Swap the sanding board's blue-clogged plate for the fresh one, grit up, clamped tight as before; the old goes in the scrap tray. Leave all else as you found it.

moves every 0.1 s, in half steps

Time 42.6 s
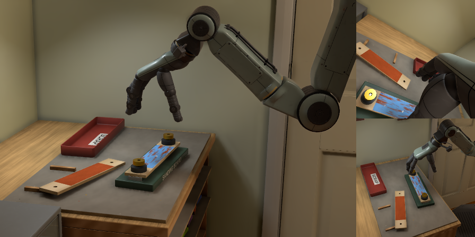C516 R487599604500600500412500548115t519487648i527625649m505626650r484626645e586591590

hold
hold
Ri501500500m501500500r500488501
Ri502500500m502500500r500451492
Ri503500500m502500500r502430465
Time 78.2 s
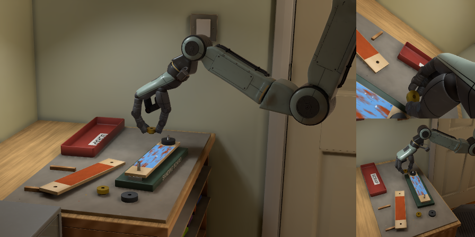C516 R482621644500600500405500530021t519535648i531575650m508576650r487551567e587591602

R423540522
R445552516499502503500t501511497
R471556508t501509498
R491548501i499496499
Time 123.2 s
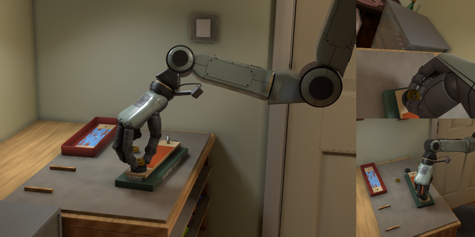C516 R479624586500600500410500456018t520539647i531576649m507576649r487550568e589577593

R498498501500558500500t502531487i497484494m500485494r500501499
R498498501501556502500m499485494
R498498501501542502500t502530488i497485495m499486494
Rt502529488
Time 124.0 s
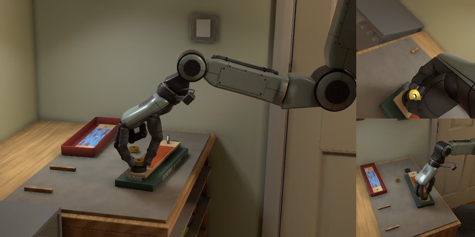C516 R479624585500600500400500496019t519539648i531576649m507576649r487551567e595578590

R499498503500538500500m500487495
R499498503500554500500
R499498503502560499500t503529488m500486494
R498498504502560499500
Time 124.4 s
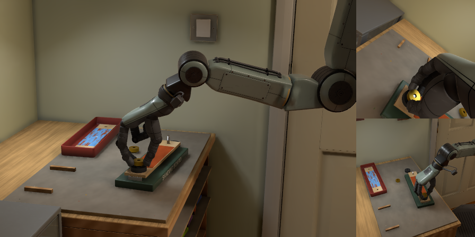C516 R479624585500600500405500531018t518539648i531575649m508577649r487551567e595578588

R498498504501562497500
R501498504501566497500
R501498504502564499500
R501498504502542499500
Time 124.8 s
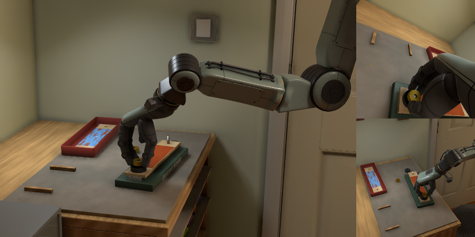C516 R479624585499600500429500571018t515539647i531574649m508577649r487551567e587576585

Rt509529489i497488496
hold
hold
R505496507t505516496i498494498m499492497
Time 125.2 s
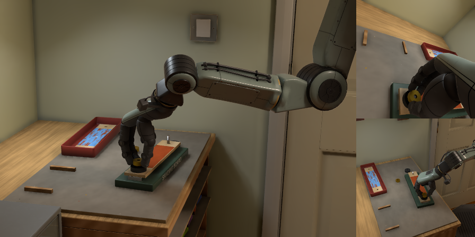C516 R478624585499600500434499575018t514538647i531574649m508577649r487551567e586576584

Rt499500500i500499500m500500501
R505496507t499500500i500500499m500501500
Rt500500499i500501500
R505496504t500501499m500501499
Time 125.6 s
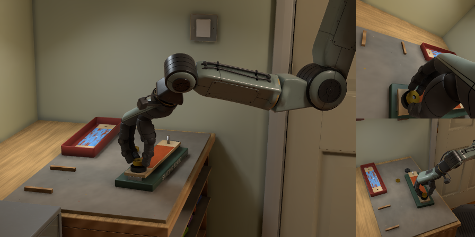C516 R478623585499600500434499575023t514535648i532575649m508578650r487551567e586576584

R503494501499498498500t500500499i500501500m500502500
R502482499499486498500t500496500i500504500m500505500r500500501
R502470503502472499500t503491501i499510500m500508500r500498506
R508466526500464500500t504488501i499513500m500511500
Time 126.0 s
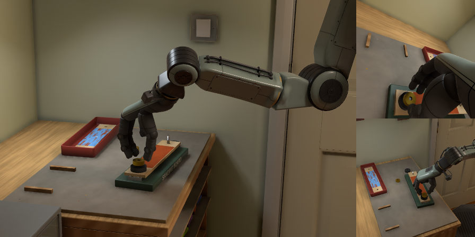C516 R479619586500600500426500568032t514532648i531581649m508583649r487551569e588576585

R515470550500464500500t504497501i499503500m500501500r500499506
R522482575500464500500t503498501i500502501m500501501r500499506
R525492592500464500500t502497500i500503500m500502500r500499506
R526498598500464500500t501496500i500503500m500503500
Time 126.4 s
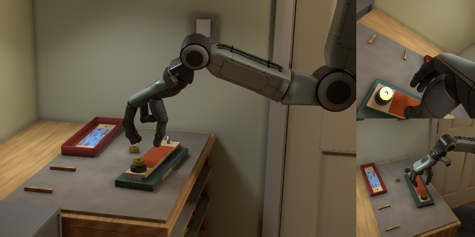C516 R483614601500600500410500544044t519525649i531588650m508588650r487549578e596578590

R526500598500464500500
R526500598500464500500
R527500600502466499500
R526502598502466499500
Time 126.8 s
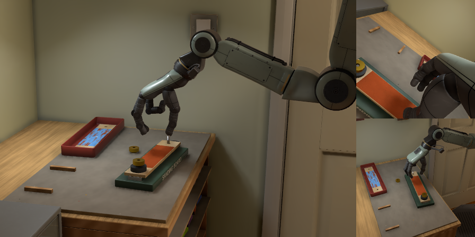C516 R489614623500600500402500518048t519523648i531589650m508590650r487548579e598578594

R526504598500464500500
R526506598500464500500
R526512598502464499500
R525520597502464499500
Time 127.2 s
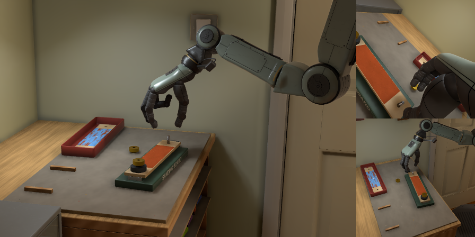C516 R495616645500600500400500491048t519523648i531589650m508590650r487548579e593577603

R523528591502464499500
R519536574502464499500
R515540553500464500500
R509538530500466500500
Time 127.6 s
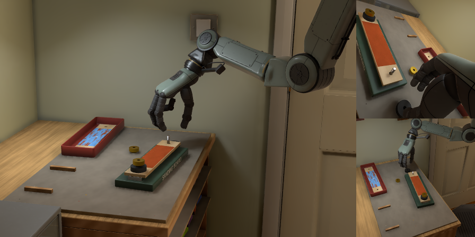C516 R499624661500600499407500464048t519523648i531589650m508590650r487548579e586573616

R505530514503468501500
R502518503503480501500
hold
hold
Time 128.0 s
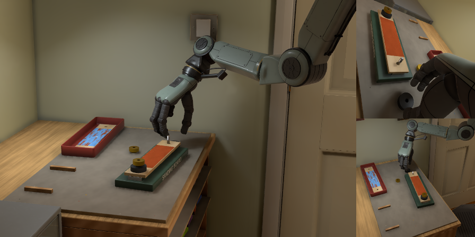C516 R500628663500600500414500450048t519523648i531589650m508590650r487548579e583570620

hold
R500516500499500498500
R500532500
R500534500
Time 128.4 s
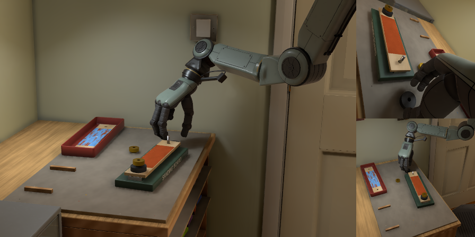C516 R500632663500600499414500450048t519523648i531589650m508590650r487548579e582570620

R500528500t500502500m500498500
R500518500t500506500i500496500m500495500
R500508500
R500502500i500496500m500495500
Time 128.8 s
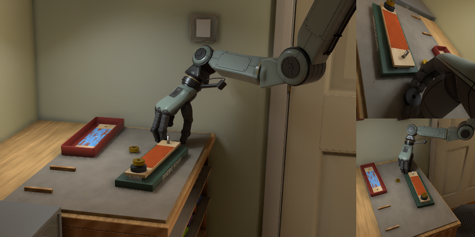C516 R500636663500600500414500450040t519527649i531586650m508585650r487548579e582570621

Rt500504500i500496500m500496500
hold
Rt500499500i500501500m500499500
Rt501504499i500499500m500497499r500500499
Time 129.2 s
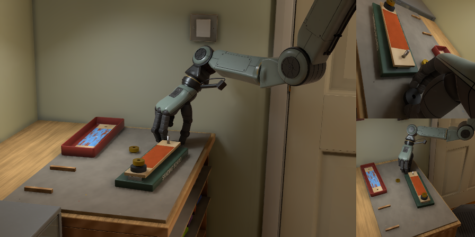C516 R500636663500600500414500450034t519530649i531583650m508583650r487548579e582570621

Rt501510498i499497499m500495498r500500496
hold
R500494500500496500500t500507499i500498500m500496499r500500496
R499486498500492500500t500508499i500497500m500495499r500500497
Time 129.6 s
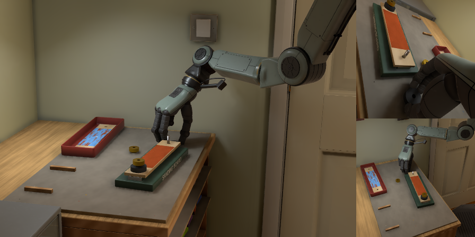C516 R500636663500600500414500449032t520531648i530583649m508582649r487548575e582570621

R499470498500490500500t500510497i500496499r500500497
R500454493500490500500m499494498r500501497
R498440480500490500500t500511498i500494499m499492498r500501497
R495436465500490500500t500513497i499493499m500491497r500501497
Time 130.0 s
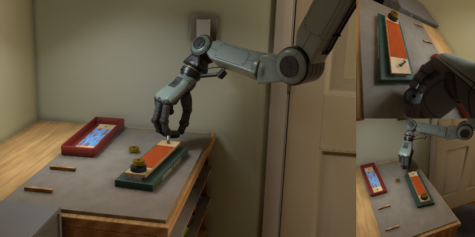C516 R500626661500600500418500442031t520532648i531583649m508582650r487549571e581570621

R490444446500490500500t500516497i499492499m500490497r500501497
R488458433499490498500t501517496
R490476432499490498500t501514497i499494499m500492498r500501498
R491488441499490498500t500511497i500495499m500494498r500502499
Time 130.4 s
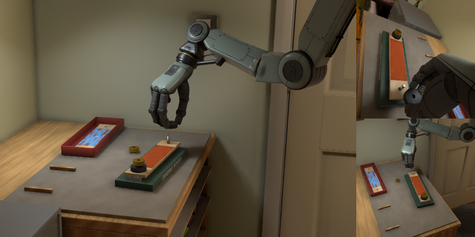C516 R498616648500600501423501436031t520532648i531582650m508581650r487550568e582572615

R492496457497490499500t500508498i500497499m500495498
R495500472498492501500t500506499m500496499
R500500486t500505499i499498500
R499500496t500506499r500499501
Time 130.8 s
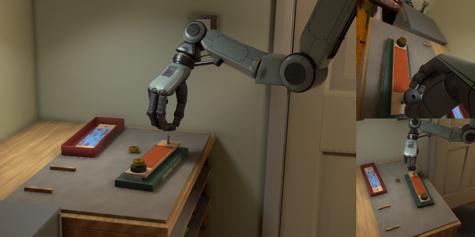C516 R497616641500600500427500432032t519531648i531582650m508581650r487552567e582572612

hold
Ri500498499
R500502500t500504499i500499499m500497499r500500501
R500510500r500499502
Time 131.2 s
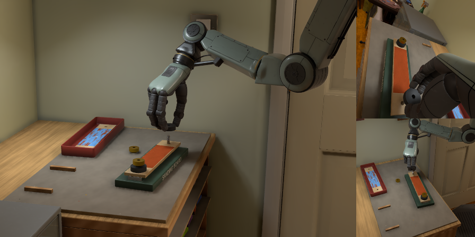C516 R496616640500600500427500432032t519530649i531582650m508581650r487551569e582572612

R502518499500498500500t500505499r500499503
R502522499t500509498i500497499m500495498r500500501
R500522500t500512498i500495500m500493498r500501499
R500524500t500513497i499495499r500501498
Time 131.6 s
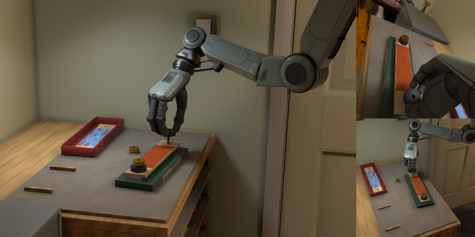C516 R497621640500600500427500431032t519531648i531582649m509581650r487551570e582573612

R500526500r500501498
R500522500t500510498i499496499m499494498
R500518500t500506499i500497500m500496499
R500512500t500502500i500499500m500499500
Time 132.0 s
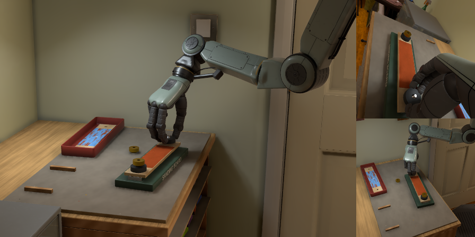C516 R496625640500600500427500431031t519531648i530582650m508581650r487552568e582573612

Rt500499500i500500499m501500500r500499501
Ri500501500m500501500
Ri500501500
Rt500500499i500501501m500501500
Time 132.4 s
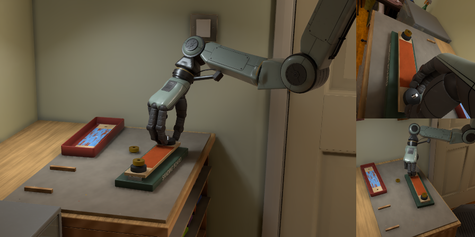C516 R496626640500600500427500431035t519529649i531583650m509583651r487551569e582573612

Rt500497500i500503500m500503500
Rt500493500i500506500m500508499r500499503
Rm500507499r500499506
R500492500t501496500m500504500r500498507
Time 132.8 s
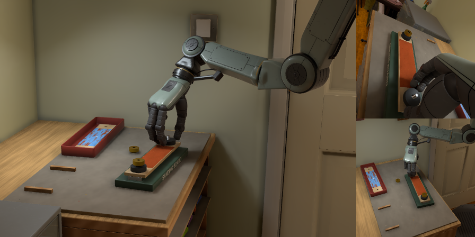C516 R497626640500600500427500431046t519524648i531589650m509589650r487550572e582573612

R500480500r500499506
R500468500r500499504
R498462501r500500503
R485462506
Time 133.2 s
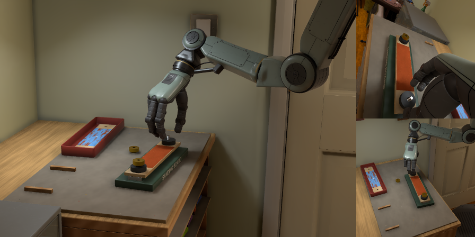C516 R496620640500600500427500431048t520523648i531589650m509590650r487549579e582573612

R467466508t500501500i500499500m500498499r500500501
R444482514
R426498519t500507499i500496499m499496499r500500499
R421514523t500502500i500498500m500498500r500499500
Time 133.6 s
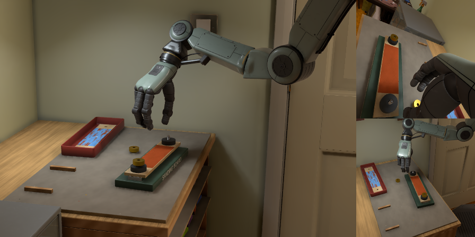C516 R485616644500600500427500431044t520525648i531588650m508588649r487549580e572567618

R427528521t500504500i500498500r500500499
R447538515t500498501i500501501r500500501
R467544508t500503500i500498500m500498500r500501500
R483540504t500499500i499500500m500500501r500500501
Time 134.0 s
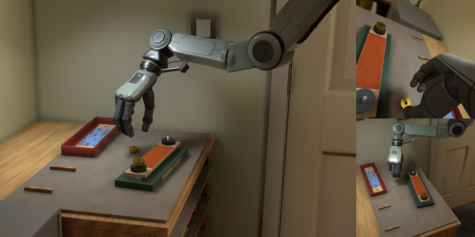C516 R473624647501600500427501431041t520527649i531587650m508587649r487549580e562560623

R492530503t500499500i500500499
R497518499i500501500m500501500
hold
hold
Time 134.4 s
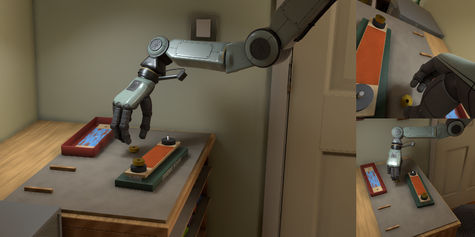C516 R471628647500600500427500431042t519526648i531587650m509587650r487548580e560559624

hold
R503516501
R502530503t500501500i500498500m500498500
R501534502i500499500m500499500
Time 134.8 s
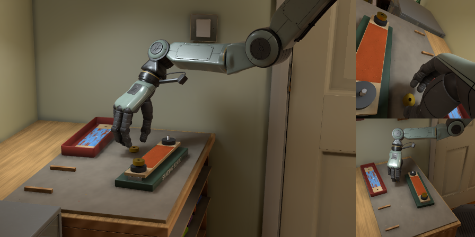C516 R472631647500600500427500431042t519526648i531586650m508587650r487548580e560559624

R500528500t500507499i500497499m500497499r500500498
R502520499t500502500i500498500m500498500r500500499
R500510500t500504500i500495500m500495500r500500501
Ri500492501r500500501
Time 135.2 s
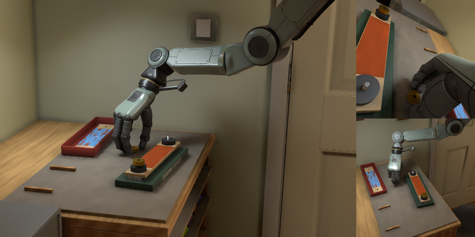C516 R472636647500600500427500431034t519530648i531583650m508583649r487548579e559558625

Rt500503500i500496500m500496500
Rt500503500i500495500m500496500
Rt500503500m500496500
Rt500503500i500498500m500497500
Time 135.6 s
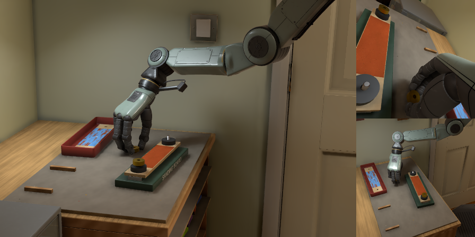C516 R472636647500600500427500431025t520533648i531577650m508578650r487548580e559558625

Rt500501500i500498500m500499500
Rt501508498i499495499m499497499r500500497
R500496500t501516495i499492497m499494497r500500496
R500488500t501518495i499491497m499492497
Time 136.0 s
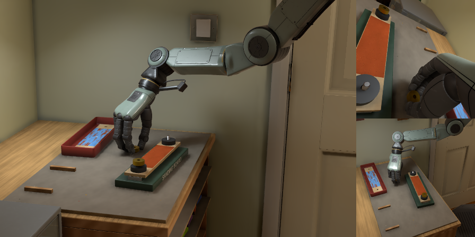C516 R472636647500600500427500431022t520535648i531575650m508576649r487548577e559558625

R504468499t501512497i499493498m500494498r500500496
R509450499
R520438494i499493498r500500497
R534436489t502515496i499491497m500492497r500501497
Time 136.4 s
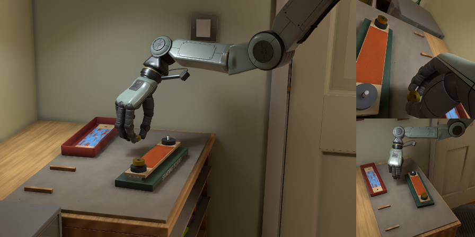C516 R474626647500600500427500431021t519536648i531575650m508576649r487548573e563561623

R551444487t502516496r500501497
R567454481r500501497
R571470480i498492498r500501497
R567484481t502515496
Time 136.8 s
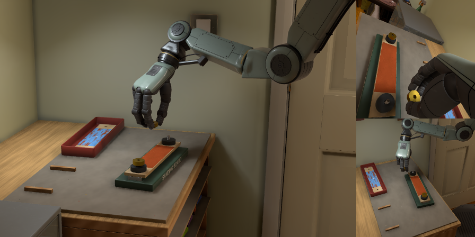C516 R487616643499600501427500431021t519536648i531574650m508576649r487550569e575569617

R555494484t502514496i499493498m499493498r500501498
R539500490t502513497r500502499
R523502494m500494498
Rt502512497i499494498
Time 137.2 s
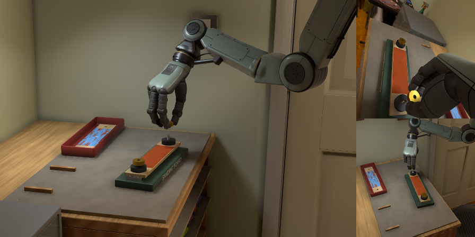C516 R496615641500600500427500431021t519535648i531574650m508576650r487552567e582572613

R502500499t502511497m500495498
Rt502510497
Rt501509498i499495499
R500510500t501510498
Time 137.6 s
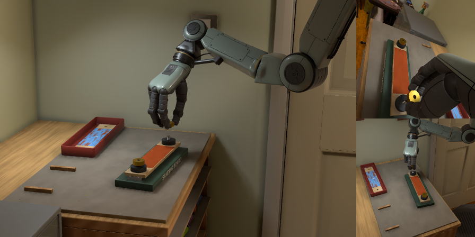C516 R497615640500600500427500431021t520535648i531574650m508576649r487552567e582572613

R502524499t501511497
R501528497m500496498
R499524498t501510497
R500518500
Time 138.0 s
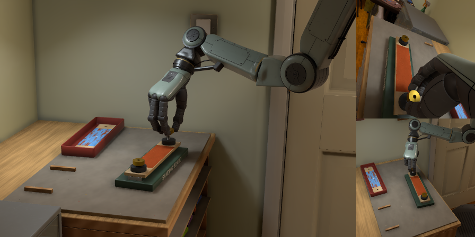C516 R497620640500600500427500431021t520535648i531575650m508576649r487552567e582573612

R500514500
R500510500500522500500t501507499i499495499m500496499
R500504500500556500500t501508499
R502500499500574500500t502510498i499495498
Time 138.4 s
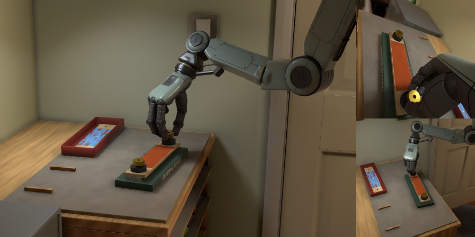C516 R496622640501600500415500447022t519535648i531575650m508576649r487552567e587575608

R502500499501574502500t502511497i499494498m500495498
R502500499501562502500t502510497
R502500499501534502500t502509498i499495498
hold
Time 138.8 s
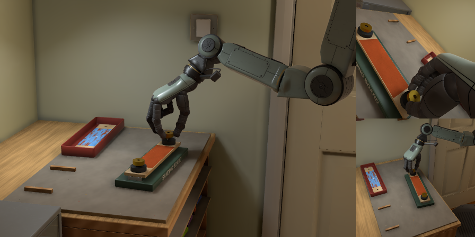C516 R496622640500600500401500487021t519536648i531575650m509577649r487552567e596578600

Rt502508498
Ri499495499
Rt501505499i499497499m500497499
R501498502t500501500i500499500m500499500
R500498500499500498500t500499500i500501500m500501500
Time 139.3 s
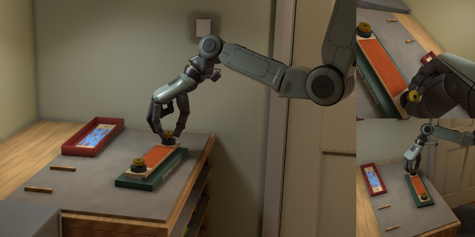C516 R497622640500600500401500487023t519535648i531576650m509578650r487552567e596578600

hold
R496500501t500499500i500501500m500501500
R490500500t500499500m500501500
R485502489500498500500t500496500i500504500m500504500
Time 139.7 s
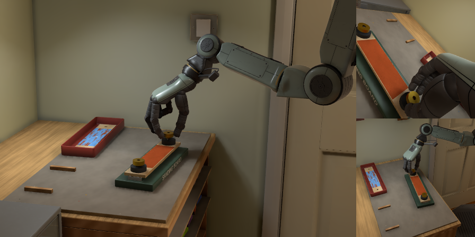C516 R495622640500600500401500487029t519530649i531577650m509579650r487552567e595577601

R479502466500490500500t500493500i500509500m500507500r500498505
R467502455501484502500t501494499i500509500m500507500r500499506
R450500469501482502500t502497499r500499506
R446500499500480500500r500499506
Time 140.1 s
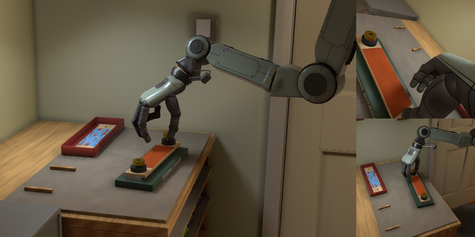C516 R487623633500600500403500476046t522521648i531586650m509586650r487551574e590577601

R458500534500480500500r500498505
R487500555498482501500t497502500m499500500r500498504
R525500553498482501500t494499501
R554502533500482500500t494495501r500500502
